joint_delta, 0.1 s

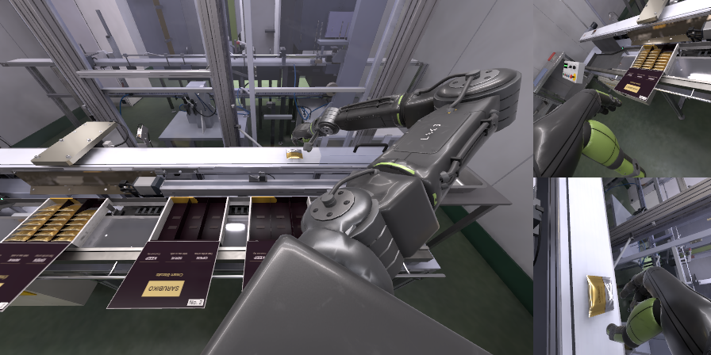R joints 49 117 -79 102 68 -19 12, 293 -678 178, 1 -39 -92, 99 -12 6, 29, tips 15 16 124, 15 77 125, 7 43 74, -10 40 66, -21 39 60. L joints 82 59 -49 120 71 -101 51, 449 252 360, 0 0 -100, -100 0 0, 96, tips 15 12 123, 21 -106 124, 4 -106 125, -13 -107 122, -28 -104 102. Torso joints 388. Base. Head -56 45. Camera 66 -69 624, 40 -58 -71, -83 -56 0

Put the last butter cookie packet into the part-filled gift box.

R453500524462768533237499t500500500i500500500m500500500r500500499l500500500 B500500500 E501500
